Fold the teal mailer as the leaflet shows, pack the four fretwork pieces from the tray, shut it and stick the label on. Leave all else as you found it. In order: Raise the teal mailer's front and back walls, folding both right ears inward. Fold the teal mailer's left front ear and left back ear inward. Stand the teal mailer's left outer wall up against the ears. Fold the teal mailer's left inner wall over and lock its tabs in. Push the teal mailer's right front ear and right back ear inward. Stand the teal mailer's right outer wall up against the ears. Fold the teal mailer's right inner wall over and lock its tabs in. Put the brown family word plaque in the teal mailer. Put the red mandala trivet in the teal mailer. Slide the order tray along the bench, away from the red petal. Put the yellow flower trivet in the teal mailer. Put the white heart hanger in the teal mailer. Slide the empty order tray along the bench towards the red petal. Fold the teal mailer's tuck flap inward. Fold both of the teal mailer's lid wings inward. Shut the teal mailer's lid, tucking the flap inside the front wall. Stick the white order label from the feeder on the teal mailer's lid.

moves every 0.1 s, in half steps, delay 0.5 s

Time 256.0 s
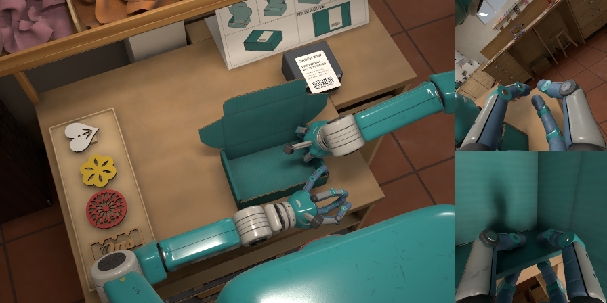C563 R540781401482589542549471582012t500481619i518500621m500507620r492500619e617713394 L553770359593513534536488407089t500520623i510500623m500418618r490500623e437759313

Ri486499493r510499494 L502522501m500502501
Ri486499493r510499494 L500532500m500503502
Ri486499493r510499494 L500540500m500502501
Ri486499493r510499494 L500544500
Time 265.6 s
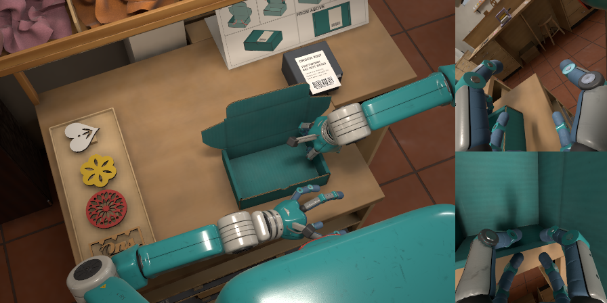C563 R542771397482594530551483584039t500473623i526500623m500526623r475500623e622707394 L540762348588537531538488408109t500561623i560500624m500439624r440500624e423748310

R551450492462492519500 L434490519476486528500
R550446496473494524500 L432494525473482529500
R551446501483498530500 L432494525473480529500
R551444501489500532500 L435492524473480529500
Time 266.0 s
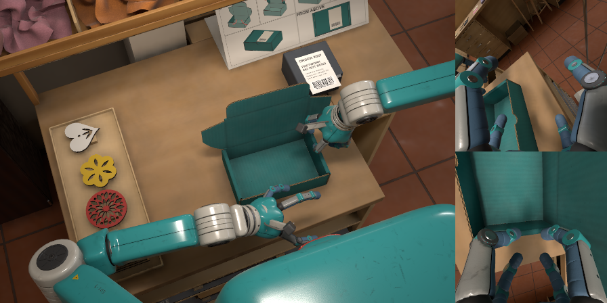C563 R547761395474596508548506587040t500473624i526500623m500527623r474500623e634702391 L522758346575560528540493409112t500563623i563500623m500437623r438500623e413729311

R546446501490500530500 L432492525472480531500
R527466501493500519500 L432494525472482531500
L433494523475482529500
R501498498 L437496518480478527500e509460511
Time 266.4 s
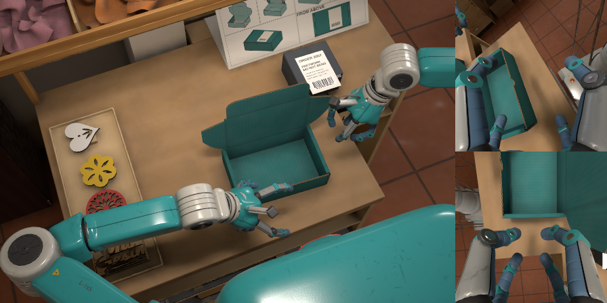C563 R557751394460591488542530586040t500473624i526500623m500527623r474500623e651699382 L509758350559577523551486415112t500563623i563500623m500437623r438500623e410713311

R501498498500500500500 L443498512485476526500e507468511
L446500509486476529500
L448502510488476530500
L445502511488476528500
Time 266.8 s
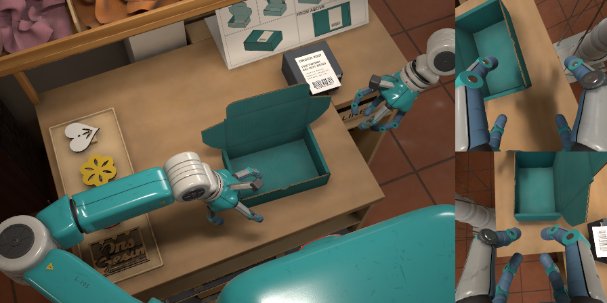C563 R564742394445582483536542584040t500473624i526500623m500527623r474500623e660697375 L493757356537592513566483427112t500563623i563500623m500437623r438500623e410704314

L450500510489478526500
L469498504492486516500
hold
hold
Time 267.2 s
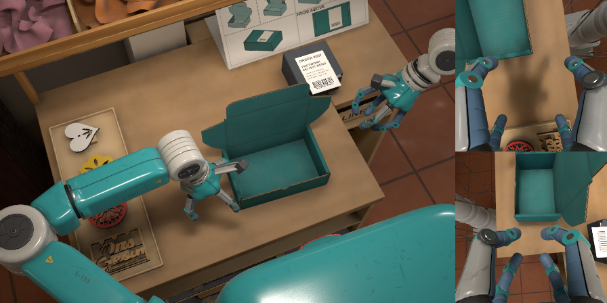C563 R564742394445582483536542584040t500473624i526500623m500527623r474500623e661697375 L480758358516599505581490442112t500563623i563500623m500437623r438500623e412698316

hold
hold
hold
R502498494
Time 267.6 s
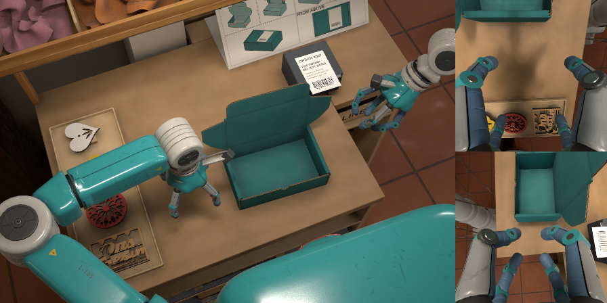C563 R564743394445582483536542584040t500473624i526500623m500527623r474500623e660697375 L471758360500600499588499453112t500563623i563500623m500437623r438500623e413696317

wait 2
R501496498
hold
E501501
E516502
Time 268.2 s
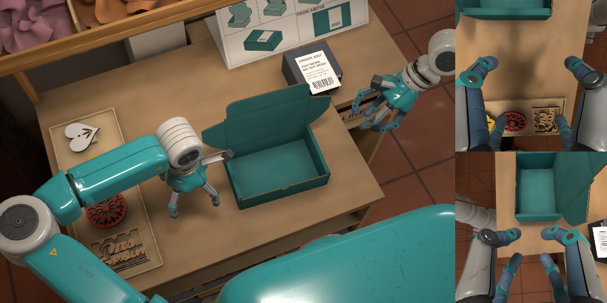C563 R565743394445582483536542584040t500473624i526500623m500527623r474500623e661697374 L471758360500600500588499453112t500563623i563500623m500437623r438500623e413696317

E544503
E574505
E593506
E590506
E566505
hold
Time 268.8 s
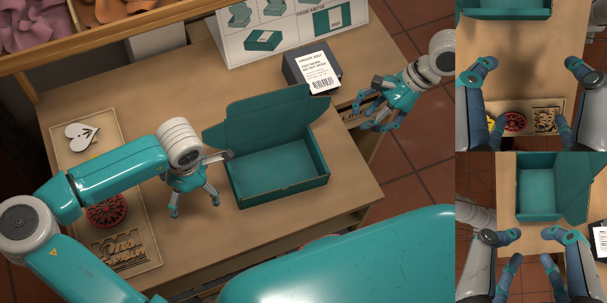C563 R565742394445582483536542584040t500473624i526500623m500527623r474500623e661697374 L471758360500600500588499453112t500563623i563500623m500437623r438500623e413696317

hold
hold
hold
hold
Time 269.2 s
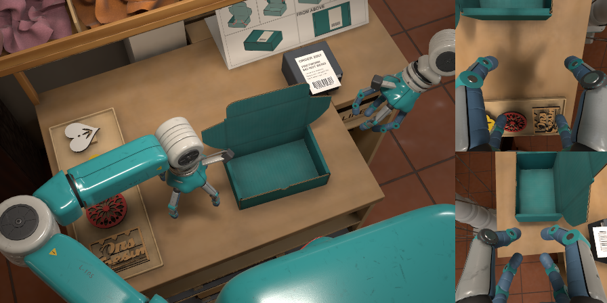C563 R565742394445582483536542584040t500473624i526500623m500527623r474500623e661697374 L471758360500600500588499453112t500563623i563500623m500437623r438500623e413696317

hold
L496498496
L471506475501498501500t500508500i509500500m500491500r491500500
L444512451t500507501i510500500m500490500r489500500
L430514439500498500500t500508500r492500500
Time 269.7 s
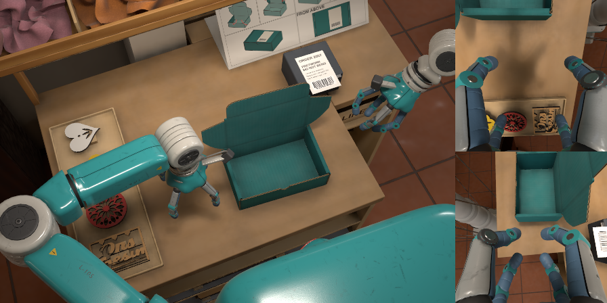C563 R565742394445582483536542584040t500473624i526500623m500527623r474500623e661697374 L471758360500600500588499453112t500563623i563500623m500437623r438500623e413696317

L429514441500496500500
L430514442
L431514441500498500500
L431514441500498500500e481482409
L430516442499496501500e488478413
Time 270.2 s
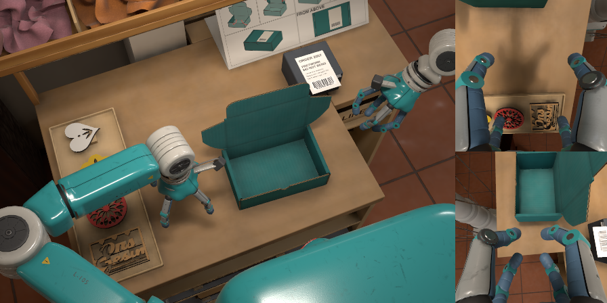C563 R565742394445582483536542584040t500473624i526500623m500527623r474500623e661697374 L463760353500600500589500454126t500570624i572500623m500428623r428500623e406696305

L430514442
L435512445500498500500
L462508465
L488502487
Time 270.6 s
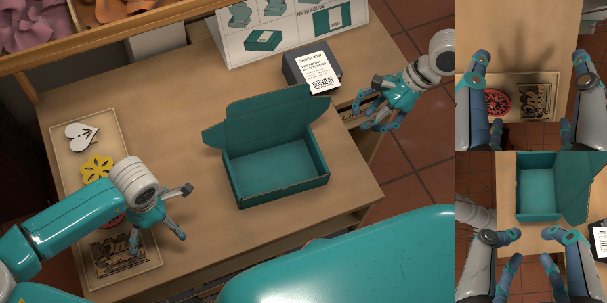C563 R564742394445582483536542584040t500473624i526500623m500527623r474500623e661697374 L448764341500600501590500456126t500573623i573500623m500427623r427500623e400694285

hold
hold
L494516511
L488536522
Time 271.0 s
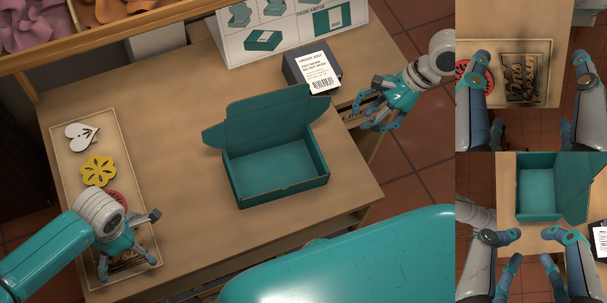C563 R564742394445582483536542584040t500473624i526500623m500527623r474500623e661697374 L433767329500600500591500458126t500573623i573500623m500427623r427500623e399690269

L486544529500502500500
L486544526
L491546514
L497548503
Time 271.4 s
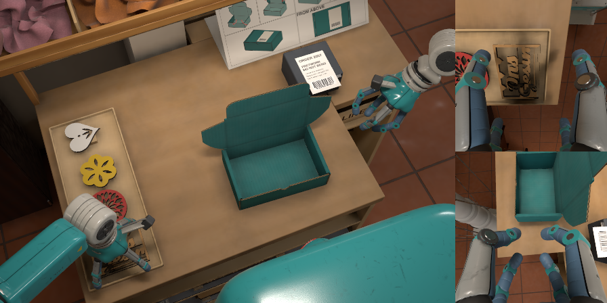C563 R565742394445582483536542584040t500473624i526500623m500527623r474500623e661697374 L433768329500600500590500457126t500573623i573500623m500427623r427500623e399691270

L501542499
L501530499
L500514500
L500506497
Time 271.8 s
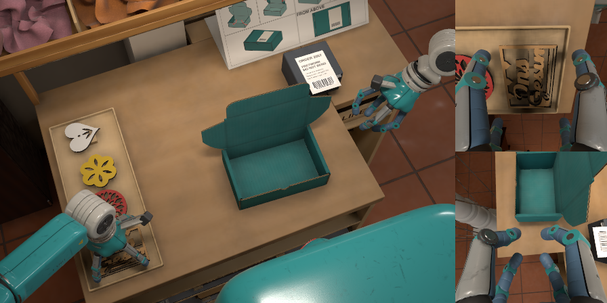C563 R565743394445582483536542584040t500473624i526500623m500527623r474500623e661697374 L430778335500600500590500457126t500573623i573500623m500427623r427500623e398697276

Lt500497501
hold
Lt500493501i496500500m500505500r504500500
Lt500486501i488500500m500513500r512500500
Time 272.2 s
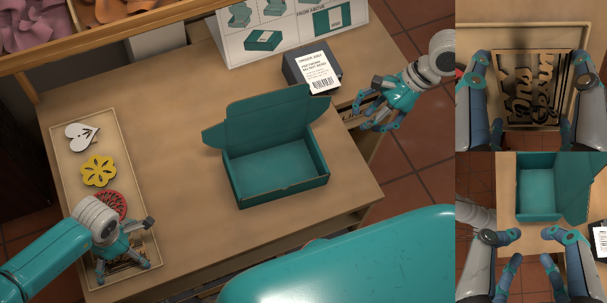C563 R565742394445582483536542584040t500473624i526500623m500527623r474500623e661697374 L430786335500600500590500457126t500575622i573500623m500427623r427500623e398700278

Lt500486501i488500500m500512500r511500500
Lt500485502i489500500m500499500r499500500
Lt500489503i498500501m500505502r505500502
Lt500489504i490500502m500516503r516500503
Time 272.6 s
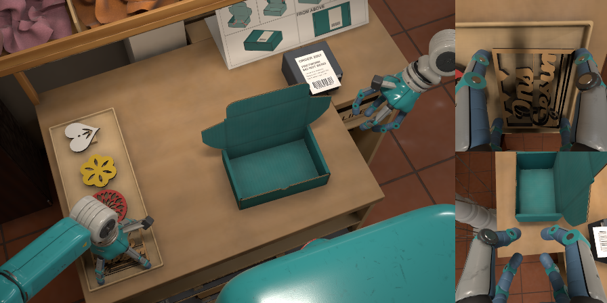C563 R565742394445582483536542584040t500473624i526500623m500527623r474500623e661697374 L430786335502600500590498457126t500575622i571500623m500429623r428500623e398701278

Lt500486505i479500503m500527503r526500503
Lt500484504i473499502m500529502r527499502
Li474499502r526499503
Li476499502m500526502r525499503
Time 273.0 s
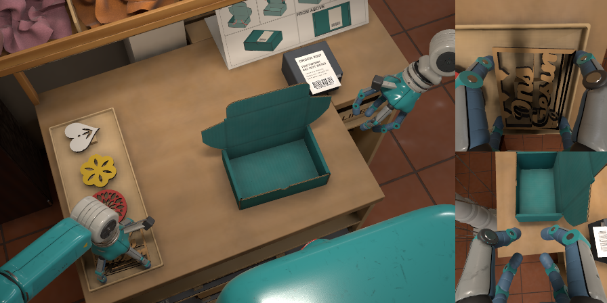C563 R565742394445582483536542584040t500473624i526500623m500527623r474500623e661697374 L430787335502600500590498457124t500570621i563500623m500433623r431500623e398701278

Li476499502r525499503
Li476499502r525499503
L501498499t500485503i476498502r525498503
L501492499i476498502r525498503
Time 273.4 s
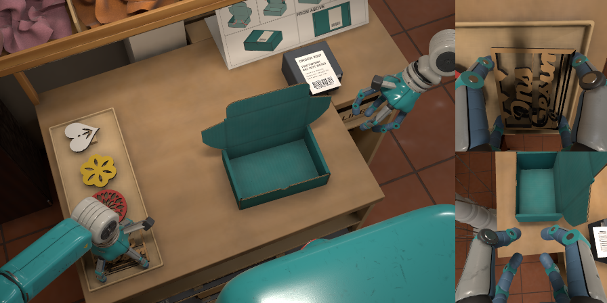C563 R565742394445582483536542584040t500473624i526500623m500527623r474500623e661697374 L430787335500600500590500457119t500568623i563500624m500435623r435500623e398701278

L501486499i476498502r525498503
L500482500i476498502r525498503
L500478500i476498502r525498503
L500462497i476498502r525497503
L500448497i476497502r525497503
L501462499i476497502r525497503
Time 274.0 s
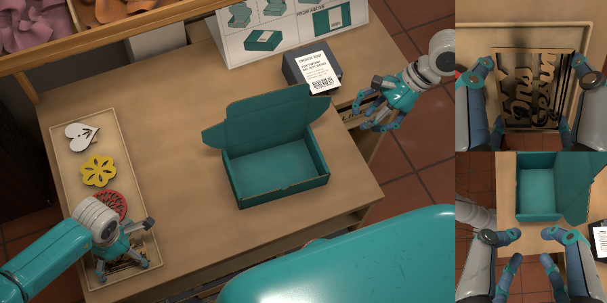C563 R565742394445582483536542584040t500473624i526500623m500527623r474500623e661697374 L430786335500600500590500457119t500568623i563500624m500435623r435500623e398700277

Li476497502r525497503
L500496500t500486503i476497502r525497503
Li476497502r525497503
L503494503i476496502r525496503
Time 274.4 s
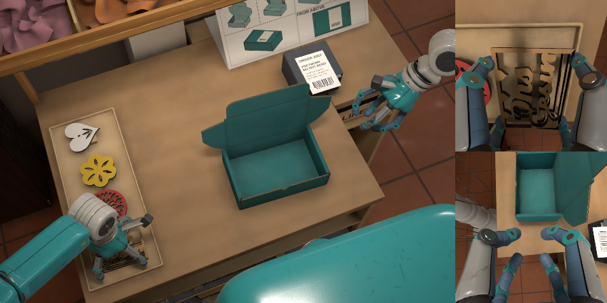C563 R565742394445582483536542584040t500473624i526500623m500527623r474500623e661697374 L430778335500600500590500457119t500568623i563500624m500435623r435500624e398697275

L518478519500502500500i475496501r525496502
L534460537500504500500i475496501r525496502e505494544
L541454544500506500500i475496502r525496503
L542456545500506500500i475496502r525496503
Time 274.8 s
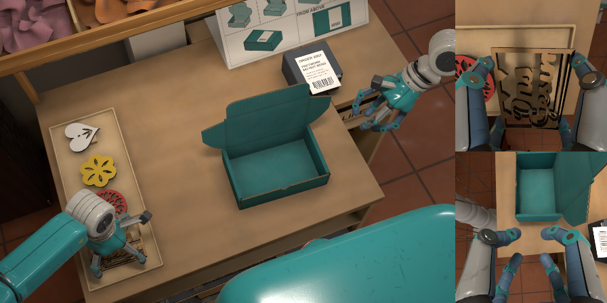C563 R565742394445582483536542584040t500473624i526500623m500527623r474500623e661697374 L430777335500600500590500457119t500568623i563500624m500435623r435500624e398696275

L552470544i475496502r525496503
L565486543i475496501r525496502
L569494545t500487503i475495501r525495502
L569494545i475495501r525495502
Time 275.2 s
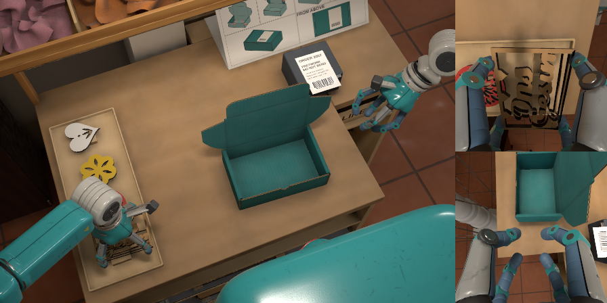C563 R565743394445582483536542584040t500473624i526500623m500527623r474500623e661697374 L436770342500600500589500454119t500568623i563500624m500435623r435500623e399695282

L571494544i475495502r525495503
L569494542i475495502r525495503e537508575
L571494544i475495501r525495502e541504574
L571494544i475495501r525495502
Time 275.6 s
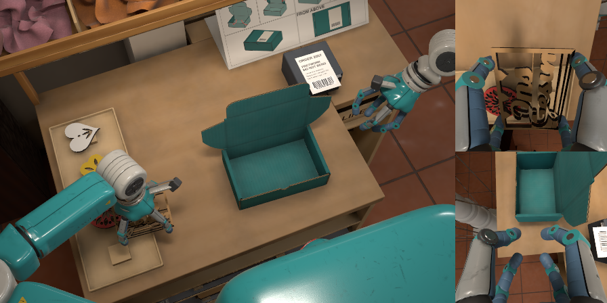C563 R565743394445582483536542584040t500473624i526500623m500527623r474500623e661697374 L449766352500600500588500453119t500568623i562500624m500435623r435500623e403698297

L571494544i475495501r525495502
L571494544t500488502i475495501r525495502
L585498538i475495501r525495502
L596500533i475495501r525495502
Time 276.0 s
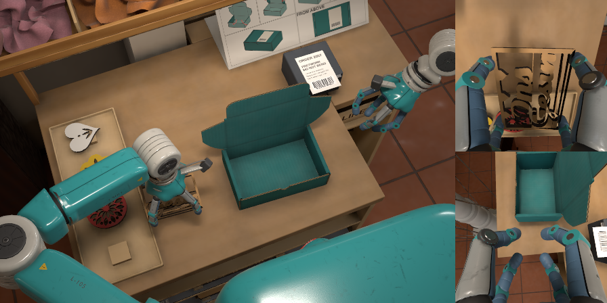C563 R565742394445582483536542584040t500473624i526500623m500527623r474500623e661697374 L464766362500600500588500453120t500569623i562500624m500436623r435500623e411700314

L602500531i475495501r525495502
L601500529i475495501m500527502r526495502
L601500529i475495501r526495502
L601504529i475494501r526494502
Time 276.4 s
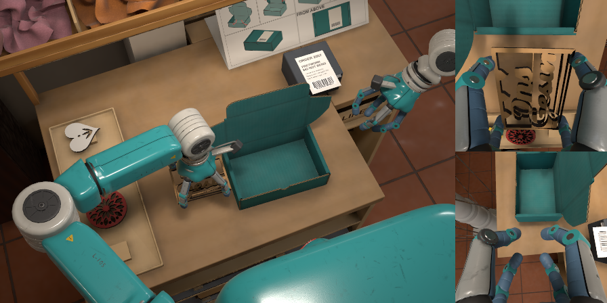C563 R564742394445582483536542584040t500473624i526500623m500527623r474500623e661697374 L480765371500600500588500453120t500569623i562500624m500436623r435500623e422702329

L591520527503500500500i475494502r526494503
L576538525i475494502r526494503
L542548516t500489503i475494501r526494502
L511552506i475494501r526494502
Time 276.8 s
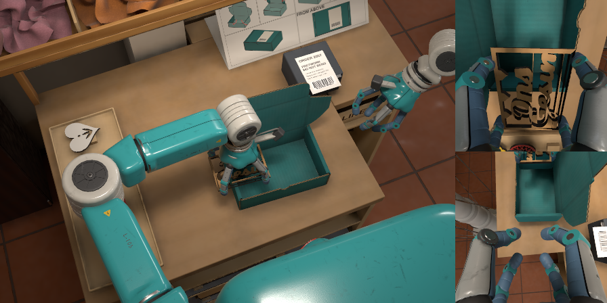C563 R565742394445582483536542584040t500473624i526500623m500527623r474500623e661697374 L503766378500600499588500453120t500569623i562500624m500436623r435500623e441704341

L499554501i475494501r526494502
L499554501i475494501r526494502
L501544499i475494501r526494502
L500532497i475494501r526494502
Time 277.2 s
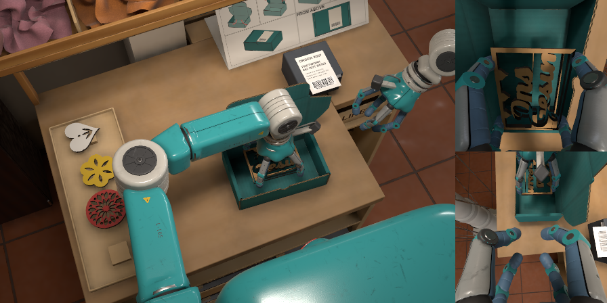C563 R565743394445582483536542584040t500473624i526500623m500527623r474500623e661697374 L518774383500600500588501453120t500569623i562500624m500436623r435500623e456709347

L499516499i475494501r526494502
Li475494501r526494502
Li475494501r526494502
Li475494501r526494502
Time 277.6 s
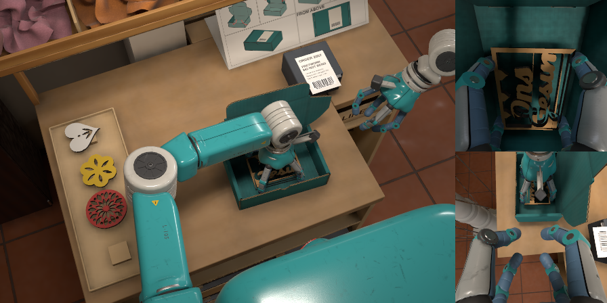C563 R565743394445582483536542584040t500473624i526500623m500527623r474500623e661697374 L518786384500600500588500453120t500569623i562500624m500436623r435500623e458716347

Li475494501r526494502
Li475494501r526494502
Lt500494501i487497501m500513502r513497502
Lt500501500i500500501m500500501r500500501
Lt500501500i501500500m500499500r499500500
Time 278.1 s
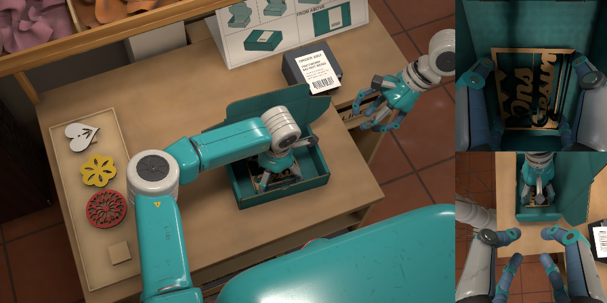C563 R565742394445582483536542584040t500473624i526500623m500527623r474500623e661697374 L518788384500600501588500453120t500569623i562500624m500436623r435500623e458717347

Lt500503500i502500500m500498500r498500500
Lt500503500i503500500m500497500r497500500
Lt500503500i507500500m500495500r496500500
Lt500501500i507500500m500495500r496500500
Lm500497500r498500500
L501492499t500499501i501500500
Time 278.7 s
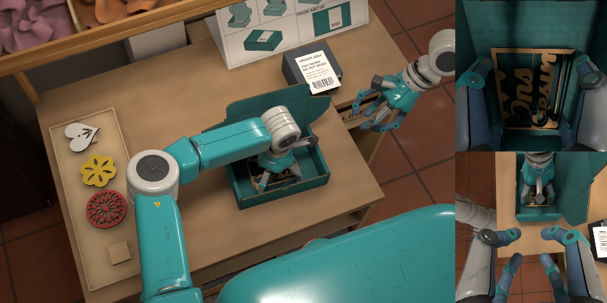C563 R565742394445582483536542584040t500473624i526500623m500527623r474500623e661697374 L518788384500600501588500453126t500572622i565500624m500432623r431500623e458717347

L501484499
L500478497m500501500
L500476497t500499500
L501468499
L500454497
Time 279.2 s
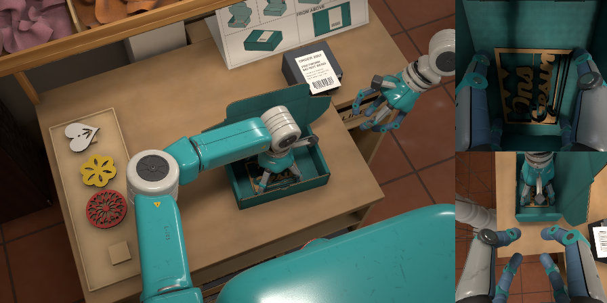C563 R565742394445582483536542584040t500473624i526500623m500527623r474500623e661697374 L518788384500600501588500453126t500574622i573500623m500427623r427500623e458717347

L502444496
L503440494
L502452496
L500476497
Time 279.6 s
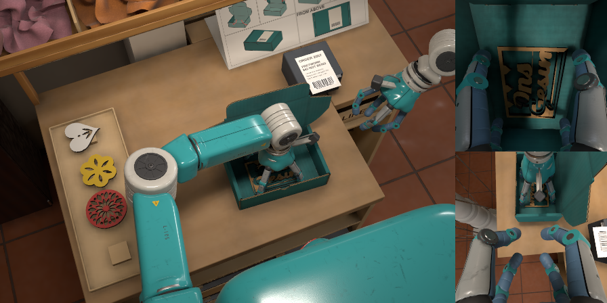C563 R565742394445582483536542584040t500473624i526500623m500527623r474500623e661697374 L518782384500600501588500453126t500573623i573500624m500428623r427500623e457714347

hold
hold
L466478487t500496500i496500499m500505500r505500500
L432462476500502500500t500495500i495500499m500506500r506500500
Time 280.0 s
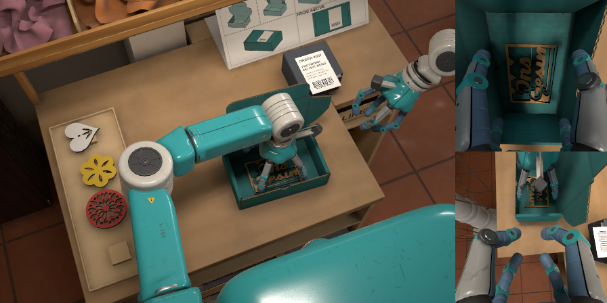C563 R565742394445582483536542584040t500473624i526500623m500527623r474500623e661697374 L519772383500600501588500453126t500573623i573500624m500428623r427500623e456707347

L415470473t500495500m500505500r505500500
L416488472t500498501i497500501m500504501r504500501
L419494474t500490502i485500503m500515503r515500503
L419496474t500499500i495500501m500504501r504500501
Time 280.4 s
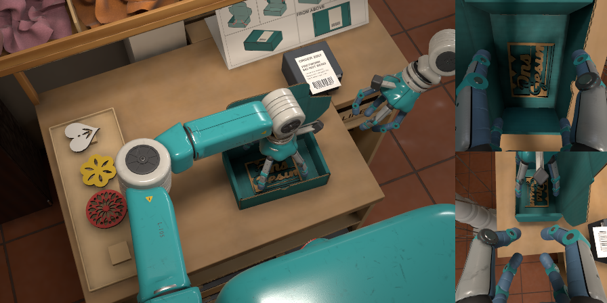C563 R565743394445582483536542584040t500473624i526500623m500527623r474500623e661697374 L518770383500600500588500453126t500572623i572500624m500428623r427500623e453706346

L419494474t500494501i488500501m500512501r512500501
L419494474t500504498i507500498m500493498r493500498
L419496474499500501500t500503499m500492498
L419496474
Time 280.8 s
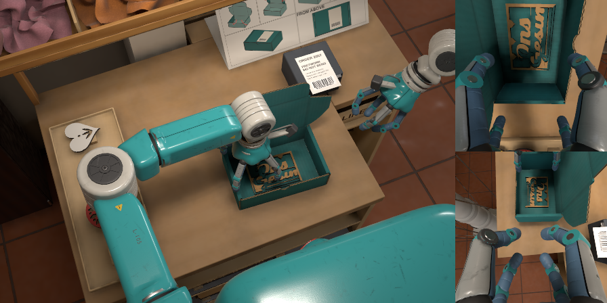C563 R565742394445582483536542584040t500473624i526500623m500527623r474500623e661697374 L500765377500600501588500452118t500567624i566500624m500435624r434500624e436703339

L415498473
L410502471500498500500
L408504471
L409502473500498500500
